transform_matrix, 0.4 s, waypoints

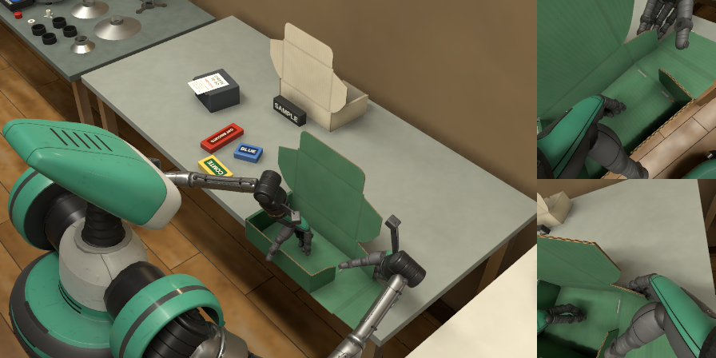R 599 -166 853, -31 76 -57, 88 1 -47, 96, tips 15 -12 123, 21 105 124, 4 106 125, -13 107 122, -28 103 103. L 510 -16 818, -33 -8 -94, -93 17 32, 96, tips 15 12 123, 21 -105 124, 4 -107 125, -13 -107 121, -28 -104 102. Base. Camera -232 -795 2066, 48 56 -68, 76 -65 1
right matrix: 0.349 0.884 -0.311 0.599 0.654 0.008 0.757 -0.166 0.672 -0.467 -0.575 0.853; gripper: 0.096; thumb: 0.015 -0.012 0.123; index: 0.021 0.105 0.124; middle: 0.004 0.106 0.125; ring: -0.013 0.107 0.122; little: -0.028 0.103 0.103
left matrix: -0.129 -0.934 -0.334 0.510 -0.983 0.166 -0.084 -0.016 0.134 0.317 -0.939 0.818; gripper: 0.096; thumb: 0.015 0.012 0.123; index: 0.021 -0.105 0.124; middle: 0.004 -0.107 0.125; ring: -0.013 -0.107 0.121; little: -0.028 -0.104 0.102
base: 0.000 0.000 0.000

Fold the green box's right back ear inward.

right matrix: 0.334 0.892 -0.305 0.548 0.654 0.014 0.756 -0.127 0.679 -0.452 -0.578 0.855; gripper: 0.095; thumb: 0.016 -0.012 0.123; index: 0.022 0.105 0.124; middle: 0.005 0.105 0.125; little: -0.028 0.105 0.101
left matrix: -0.125 -0.921 -0.368 0.510 -0.982 0.167 -0.083 -0.015 0.138 0.351 -0.926 0.809; index: 0.021 -0.106 0.124; middle: 0.003 -0.118 0.123
